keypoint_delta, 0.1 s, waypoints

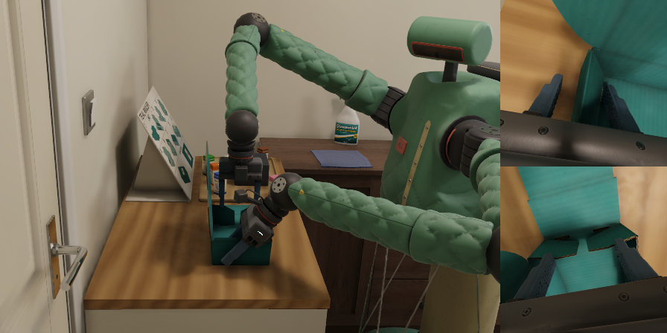R -6 573 1329, 0 100 0, 100 0 6, 79. L -28 617 1128, -65 76 -4, -7 0 100, 55. Camera 647, 1 33 94, 100 -4 0

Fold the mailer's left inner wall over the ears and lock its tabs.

R498512502498502499507499500 L501508497500497452494497547
